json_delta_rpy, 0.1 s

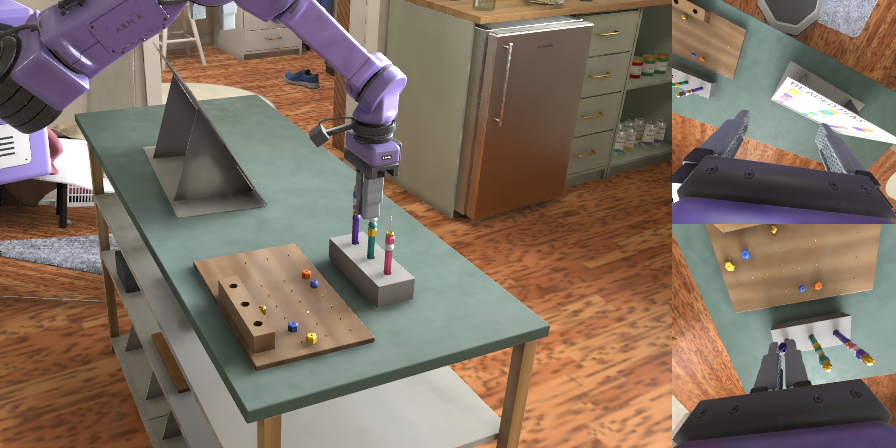R 573 -403 176, 0 0 -100, 24 97 0, 11. L 562 44 403, 1 0 -100, 0 100 0, 94. Base. Camera -214 -1241 721, 58 68 -45, 77 -64 4

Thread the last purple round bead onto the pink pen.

{"right": {"position": {"x": 9.3, "y": -2.9, "z": 1.8}, "rotation": {"roll": 0.0, "pitch": -0.5, "yaw": 0.0}, "grip": 0.09}}
